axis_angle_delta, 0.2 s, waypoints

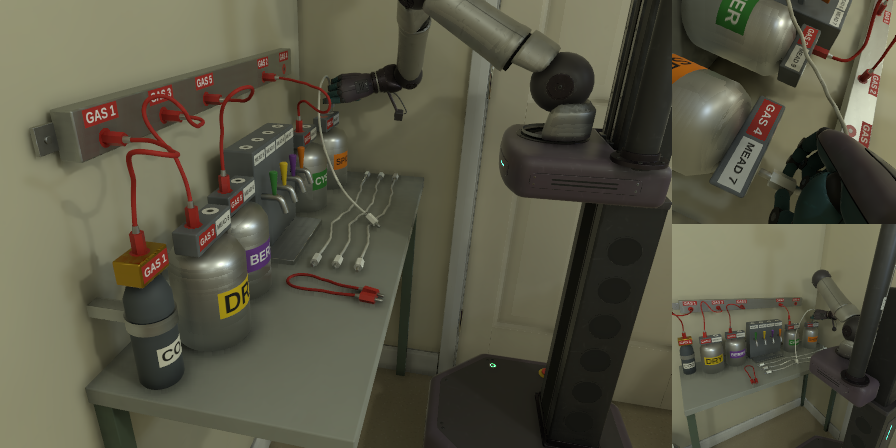R 618 -308 239, 86 -40 -30, 43 90 1, 4, tips 17 33 107, 18 58 108, 6 46 62, -10 43 55, -22 42 50. Base. Camera 250 1084 508, 22 -88 -41, -97 -24 0

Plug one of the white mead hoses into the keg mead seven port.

position: 0.4 0.1 -0.4; rotation: -0.22 0.94 0.25 5.5; gripper: 0.0; thumb: 0.2 1.1 -0.6; index: 0.2 -1.0 -0.5; middle: 0.0 0.0 0.0; ring: 0.0 0.0 0.0; little: 0.0 0.0 0.0
base: 0.0 0.1 0.0
